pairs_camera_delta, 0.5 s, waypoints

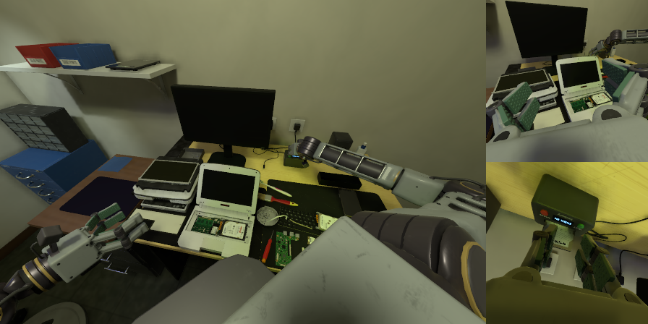R 279 -59 866, 8 -2 100, -100 -5 8, 44. L -291 138 423, 50 -43 75, 84 6 -53, 112. Head -34 40. Camera 629, 0 -76 -65

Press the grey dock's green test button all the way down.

R: position x=-18 y=-5 z=+10 rotation rx=-0.8 ry=-14.5 rz=-11.8 grip=-44 | L: position x=+0 y=+0 z=+0 rotation rx=+0.1 ry=+0.0 rz=+0.0
